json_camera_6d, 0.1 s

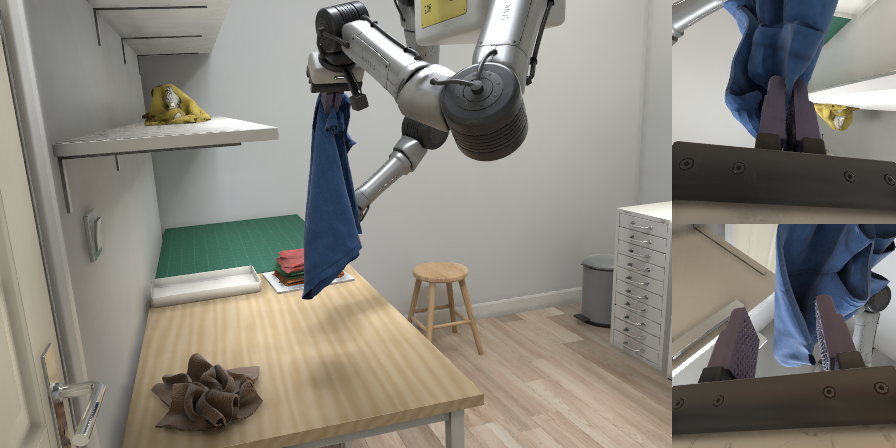R -29 -12 1283, -30 8 -95, 87 44 -24, 49. L -12 -237 1072, -14 55 83, -97 11 -23, 4. Base. Camera 576, -6 -97 -22
{"right": {"position": [-0.029, -0.012, 1.283], "rotation": [-0.397, 0.894, 0.206, 0.867, 0.439, -0.236], "gripper": 0.049}, "left": {"position": [-0.012, -0.237, 1.072], "rotation": [0.215, 0.830, -0.515, -0.967, 0.108, -0.231], "gripper": 0.004}, "base": [0.000, 0.000, 0.000]}

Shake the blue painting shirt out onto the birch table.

{"right": {"position": [-0.031, -0.012, 1.274], "rotation": [-0.395, 0.895, 0.206, 0.868, 0.437, -0.236], "gripper": 0.049}, "left": {"position": [-0.012, -0.237, 1.072], "rotation": [0.214, 0.830, -0.515, -0.967, 0.107, -0.229], "gripper": 0.001}, "base": [0.000, 0.000, 0.000]}
